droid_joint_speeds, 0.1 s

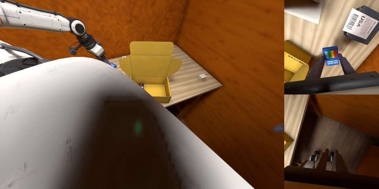R joints 110 36 -95 96 -73 95 66, 461 -157 1073, 0 0 -100, -9 -100 0, 24. L joints 53 122 -78 110 104 -48 -3, 276 600 935, 30 3 -95, -17 98 -2, 55. Torso joints 389. Base. Head 50 55. Camera 116 55 1347, 37 44 -82, 77 -64 0

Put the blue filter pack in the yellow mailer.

[0.00, -0.01, 0.00, -0.01, 0.01, 0.01, 0.00, 0.81, 0.25, 0.43, 0.04, 0.68, 0.08, -0.22, -0.33, 0.59, -0.004, 0.000, 0.000, 0.00, 0.00, 0.00]
